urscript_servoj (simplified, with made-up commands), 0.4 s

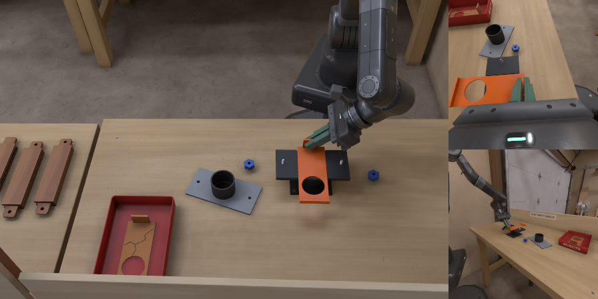R joints -20 28 95 130 -66 113, 483 33 77, 26 -65 -71, -93 -38 1, 4. Torso joints 331. Base. Camera 1215 213 972, -55 -31 -78, -43 90 -6
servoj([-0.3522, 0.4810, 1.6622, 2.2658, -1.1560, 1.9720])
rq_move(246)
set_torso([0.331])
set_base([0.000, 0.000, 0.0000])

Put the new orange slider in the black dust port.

servoj([-0.3531, 0.4799, 1.6615, 2.2678, -1.1586, 1.9696])
rq_move(211)
set_base([0.000, 0.000, 0.0004])
